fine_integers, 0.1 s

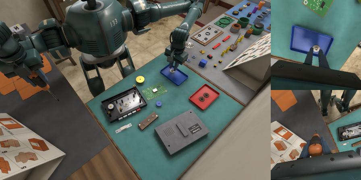R 291 -295 250, -3 0 -100, -3 100 0, 32. L 292 313 40, 0 1 -100, -93 -37 0, 18. Base. Camera 756 -77 676, -53 18 -83, 39 92 -5
29136,-29490,25000,428,-31125,17,3151,29232,31282,4048,-25916,17663,40,1833,0,0,0

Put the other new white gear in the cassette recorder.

29148,-29463,25044,428,-31124,19,55,29227,31287,2248,-25892,17710,-51,1833,-17,2,0
